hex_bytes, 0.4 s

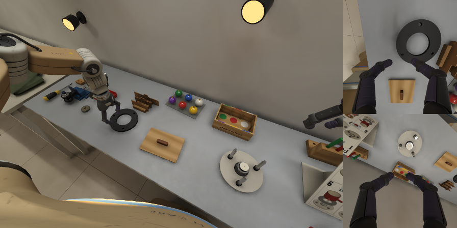R 360 282 198, 8 97 23, -100 8 1, 27, tips 0 -22 146, 0 22 147. L -288 570 443, 0 100 -1, 35 1 94, 42, tips 0 34 146, 0 -25 145. Base. Camera 1463, 0 77 63, 100 0 0

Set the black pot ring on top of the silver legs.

82C84078D8127F1800C8A800800800800800800835824A0C81680163C9BD8007E57FF8007EB804800800800
